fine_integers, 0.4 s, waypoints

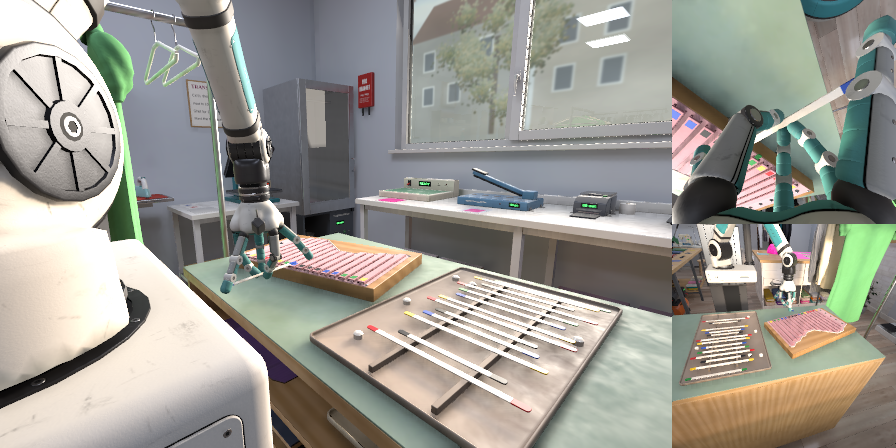R 400 373 63, 3 0 -100, -19 98 -1, 9, tips 0 -13 147, 109 -35 133, 7 10 147, -7 10 147, -105 -34 135. Base. Camera 100 -234 299, 62 75 -21, 77 -64 -2
39988,37326,6282,-2968,30928,-33,905,0,-1338,14685,10874,-3530,13304,720,955,14719,-745,971,14723,-10548,-3389,13522,0,0,0

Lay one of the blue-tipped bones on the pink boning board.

39894,39102,5630,-4257,30769,38,0,0,-1037,14530,10928,-3572,13260,596,742,14608,-522,656,14647,-10537,-3379,13534,1,-36,-7
